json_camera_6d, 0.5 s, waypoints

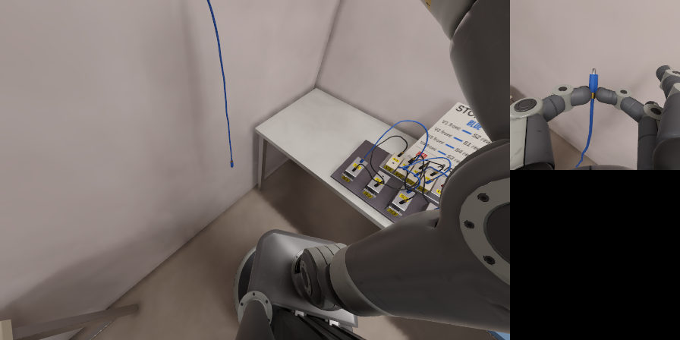R -119 -371 301, -92 -8 38, 29 -80 52, 4, tips 0 -17 159, 30 94 176, 0 11 162, -30 94 176. Base. Head 13 57. Camera 1545, 0 -54 -84
{"arm": {"position": [-0.119, -0.371, 0.301], "rotation": [-0.262, -0.590, -0.764, 0.287, -0.803, 0.522], "gripper": 0.004, "thumb": [0.000, -0.017, 0.159], "index": [0.030, 0.094, 0.176], "middle": [0.000, 0.011, 0.162], "ring": [-0.030, 0.094, 0.176]}, "base": [0.000, 0.000, 0.000], "head": [0.220, 0.997]}

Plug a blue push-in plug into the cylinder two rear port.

{"arm": {"position": [-0.119, -0.371, 0.301], "rotation": [-0.263, -0.590, -0.764, 0.286, -0.803, 0.523], "gripper": 0.000, "thumb": [0.000, -0.008, 0.154], "index": [0.030, 0.094, 0.176], "middle": [0.000, -0.004, 0.152], "ring": [-0.030, 0.094, 0.177]}, "base": [0.000, 0.000, 0.000], "head": [0.219, 0.997]}
